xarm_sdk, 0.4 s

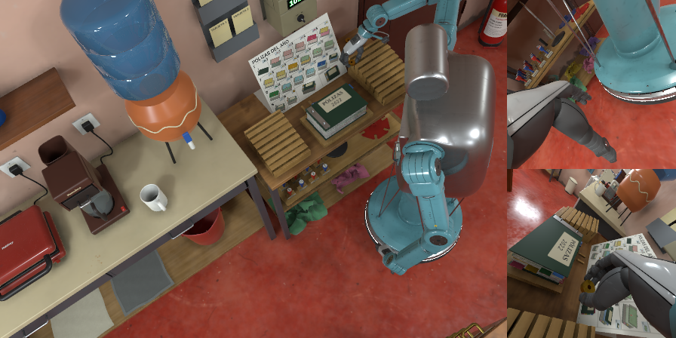R 396 -357 899, 0 0 -100, 83 56 0, 23, tips 15 28 124, 24 65 125, 6 66 125. L 104 322 407, -8 12 -99, -57 81 14, 96, tips 15 12 123, 21 -106 124, 4 -106 125. Base. Camera 210 914 2327, 28 -41 -87, -94 -28 -17
right.set_servo_cartesian([395.8, -356.8, 898.5, -179.8, 0.2, 123.8])
right.set_gripper_position(201)
right.move_thumb(14.7, 27.8, 124.0)
right.move_index(23.6, 65.1, 125.0)
right.move_middle(6.2, 65.7, 125.1)
left.set_servo_cartesian([104.2, 322.3, 406.6, 171.8, 0.2, -145.2])
left.set_gripper_position(850)
left.move_thumb(15.2, 12.0, 123.1)
left.move_index(21.2, -105.6, 124.2)
left.move_middle(4.1, -106.2, 125.3)
base.move(0.0, 0.0, 0.0)

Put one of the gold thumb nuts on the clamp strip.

right.set_servo_cartesian([438.9, -277.3, 895.3, -180.0, -0.3, 141.5])
right.set_gripper_position(65)
right.move_thumb(15.1, 36.5, 122.0)
right.move_index(23.0, 61.7, 124.1)
right.move_middle(6.1, 60.7, 123.2)
left.set_servo_cartesian([104.4, 322.4, 406.5, 171.9, 0.2, -145.2])
left.move_thumb(15.1, 11.9, 123.1)
base.move(0.1, 0.2, 0.0)
